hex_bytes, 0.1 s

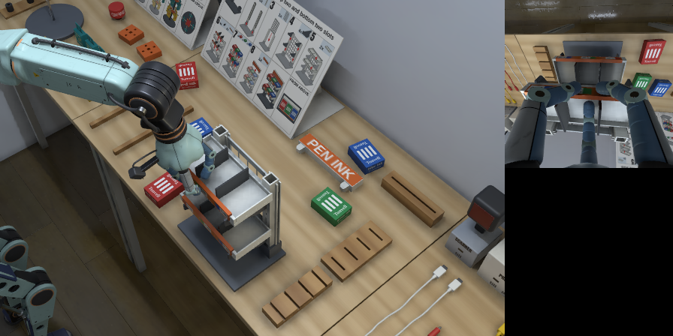R -124 940 709, 18 98 2, -14 1 99, 27, tips 0 -21 146, 17 10 147, -20 12 147. Base. Camera 2062, -1 79 62, 100 1 0

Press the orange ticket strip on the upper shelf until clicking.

7EE8007A4800800800D08800800800800800800800800800800800800
